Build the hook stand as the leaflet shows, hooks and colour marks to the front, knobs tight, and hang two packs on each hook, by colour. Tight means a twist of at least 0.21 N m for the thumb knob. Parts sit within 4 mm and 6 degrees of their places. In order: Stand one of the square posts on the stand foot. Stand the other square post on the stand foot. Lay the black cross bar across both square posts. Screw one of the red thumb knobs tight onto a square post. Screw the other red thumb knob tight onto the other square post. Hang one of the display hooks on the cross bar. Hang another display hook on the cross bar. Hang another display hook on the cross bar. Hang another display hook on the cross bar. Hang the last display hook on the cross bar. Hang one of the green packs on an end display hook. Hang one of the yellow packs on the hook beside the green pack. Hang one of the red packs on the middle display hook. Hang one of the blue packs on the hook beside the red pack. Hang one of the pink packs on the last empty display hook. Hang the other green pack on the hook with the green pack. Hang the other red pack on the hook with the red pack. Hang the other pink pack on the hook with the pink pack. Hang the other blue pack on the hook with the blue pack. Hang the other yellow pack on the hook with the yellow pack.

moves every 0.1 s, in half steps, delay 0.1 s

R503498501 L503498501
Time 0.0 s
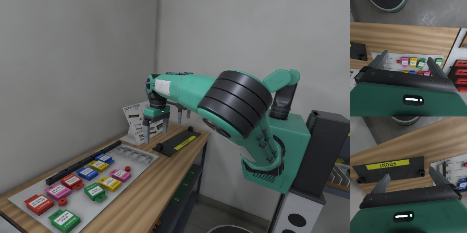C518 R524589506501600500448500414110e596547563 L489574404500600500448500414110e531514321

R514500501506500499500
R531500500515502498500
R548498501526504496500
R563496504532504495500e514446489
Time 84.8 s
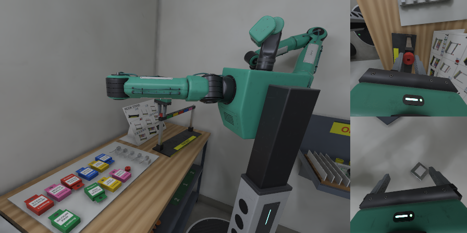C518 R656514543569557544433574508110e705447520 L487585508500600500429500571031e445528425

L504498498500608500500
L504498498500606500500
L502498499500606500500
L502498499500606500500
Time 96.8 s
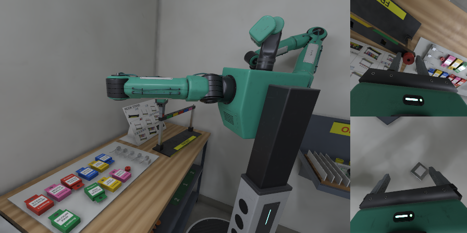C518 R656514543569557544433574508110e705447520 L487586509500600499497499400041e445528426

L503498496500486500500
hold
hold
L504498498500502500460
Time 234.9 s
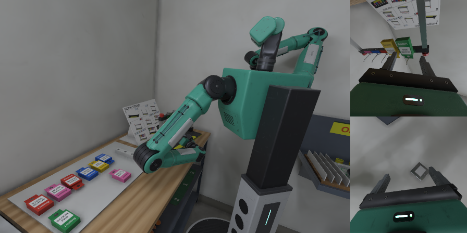C518 R656514543569557544433574508110e705447520 L513607497445475580434454440064e484591394

L438514420464516521500
L434514422464516521500
L431512424464516521500
L427510425464516521500
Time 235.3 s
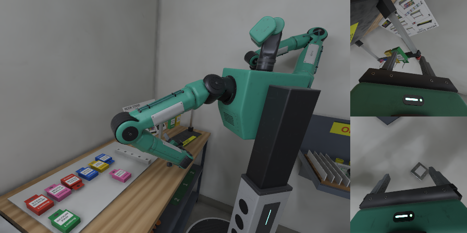C518 R656514543569557544433574508110e705447520 L499610479459492591437430466064e463560391

L423510430466516520500
L421510431466516522500
L419510432465516523500
L417510433466516520500e483414584
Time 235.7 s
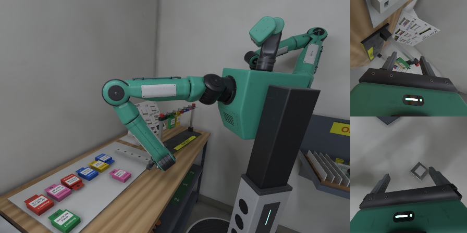C518 R656514543569557544433574508110e705448520 L483613464472513595446416495064e449531408

L414510435466514520500e492428567
L412510436466514522500e498440553
L411510434466516522500e502448542
L412510436466516520500e503458537
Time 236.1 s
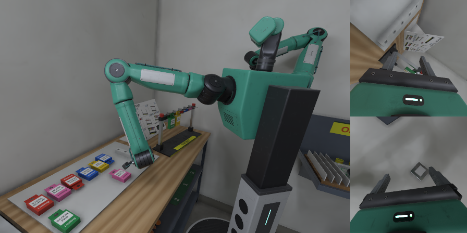C518 R656514543569557544433574508110e705448520 L462616447481537591463412528064e446511427

L409512435466514520500e503468539
L409514435466514522500e502478530
L412514436466516522500e504480512
L411514434466516520500e503484505
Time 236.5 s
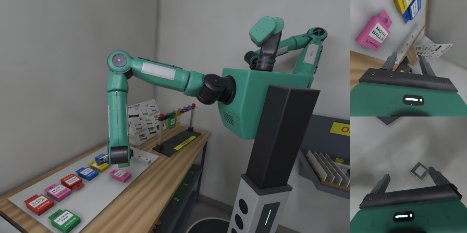C518 R656514543569557544433574508110e705448520 L445618434485555582478417552064e446507432

L411516434466514520500
L410518432464516521500
L412520431466516520500
L412520431466516522500e500506482
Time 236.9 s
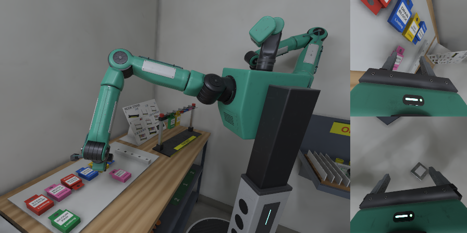C518 R656514543569557544433574508110e705447520 L423623418485575565500434575064e446505433

L414524430465514523500
L414524430466514520500
L414526427466516520500
L416530426466516520500e498528462
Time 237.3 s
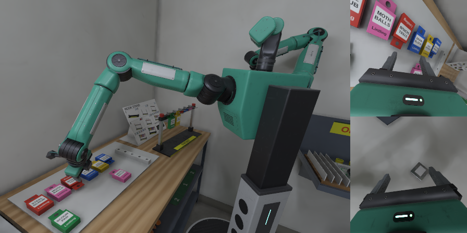C518 R656514543569557544433574508110e705448520 L404628402480587546518457589064e446509429

L417532424464516521500
L422534424466516522500
L426534424468514521500
L432532432469512518500
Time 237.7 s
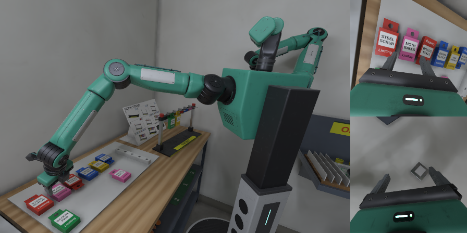C518 R656514543569557544433574508110e705448520 L387636386471592526534485593064e446517419

L450524447476510515500
L470518464485506510500
L488510481492502506500
hold
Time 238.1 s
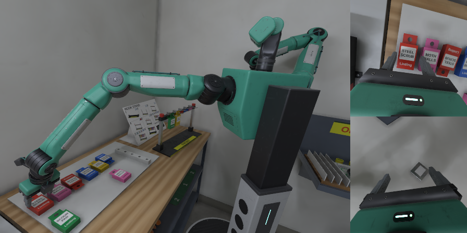C518 R656514543569557544433574508110e705448520 L378640377466593515539500592064e447523414

hold
hold
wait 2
L504498500
hold
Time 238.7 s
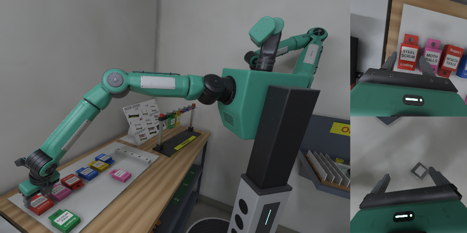C518 R656514543569557544433574508110e705448520 L379640377465593515539500592064e447523414

L504496500
hold
hold
L501500497500502500500
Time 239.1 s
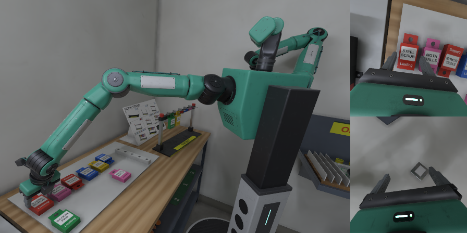C518 R656514543569557544433574508110e705448520 L379640377465593515539500592064e447523414

L501504497
L501508497
L501508497499502503500
L502508499
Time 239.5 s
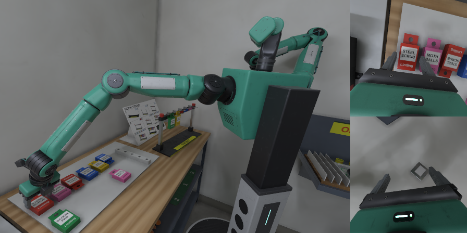C518 R656514543569557544433574508110e705448520 L378641377465593515540500592064e447525413

L502508499
L502508499
L502508499
L502508499
